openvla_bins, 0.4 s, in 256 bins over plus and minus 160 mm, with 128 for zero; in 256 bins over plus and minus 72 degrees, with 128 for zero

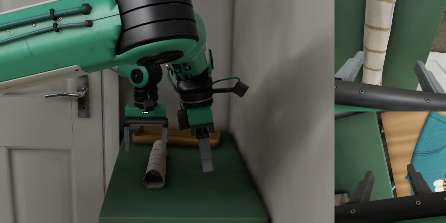R 83 101 959, 16 96 24, -1 24 -97, 60. L -59 100 1286, -1 97 25, -100 -2 4, 92. Base. Camera 1332, 1 -97 -24

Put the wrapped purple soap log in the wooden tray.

128 128 128 128 128 128 139 152 140 130 128 129 128 176 128 128 128
